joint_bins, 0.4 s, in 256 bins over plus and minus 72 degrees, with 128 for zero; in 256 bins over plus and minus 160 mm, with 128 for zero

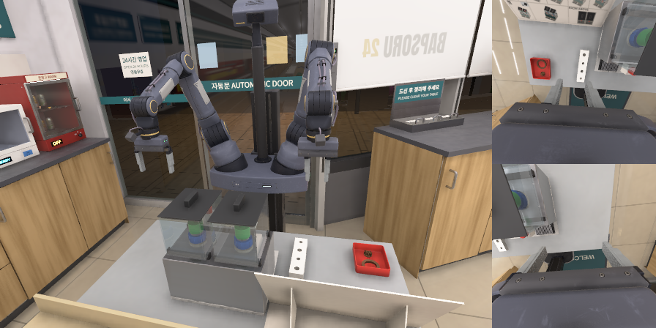R joints -18 16 -24 95 -15 68 0, 450 -287 1103, 0 0 -100, 0 -100 0, 110. L joints -26 19 -33 95 -11 68 -2, 454 276 1102, 0 0 -100, -1 -100 0, 44. Torso joints 577. Base. Camera 1234 289 1460, -89 -27 -37, -26 96 -7

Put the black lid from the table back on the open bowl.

128 128 128 128 128 128 128 255 128 128 128 128 128 128 128 101 128 128 128 128
